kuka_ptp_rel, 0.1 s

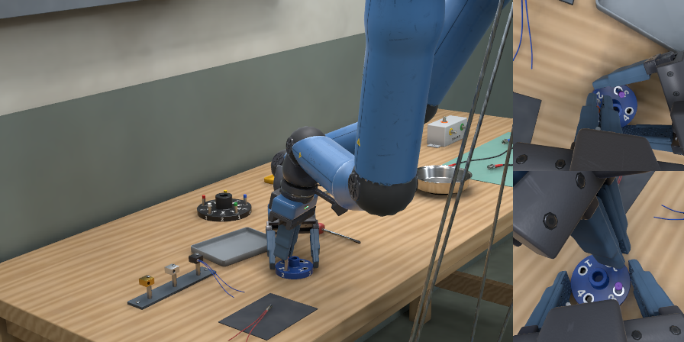R joints -1 22 44 41 -96 -129, 427 -61 22, -43 64 -64, 84 55 -1, 74. L joints -40 5 87 -9 -81 41, 432 -33 53, 26 0 -97, 1 -100 1, 7. Torso joints 788. Base. Camera -376 1274 685, 53 -80 -29, -84 -54 -3

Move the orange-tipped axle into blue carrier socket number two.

R: GRIP(60.0)
L: GRIP(0.4)
